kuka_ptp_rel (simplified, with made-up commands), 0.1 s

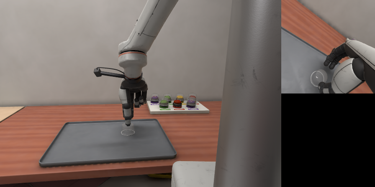R joints -41 16 123 -77 28 91, 527 317 874, 3 -1 -100, 100 7 3, 54, tips 22 29 176, 34 104 178, 9 104 178, -14 57 94, -31 55 84. Torso joints 491. Base. Camera -215 249 1143, 97 2 -22, 3 -100 0

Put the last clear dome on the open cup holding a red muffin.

PTP_REL {A1 -0.05, A2 0.60, A3 0.06, A4 -1.27, A5 -0.22, A6 1.56}
GRIP(54.3)
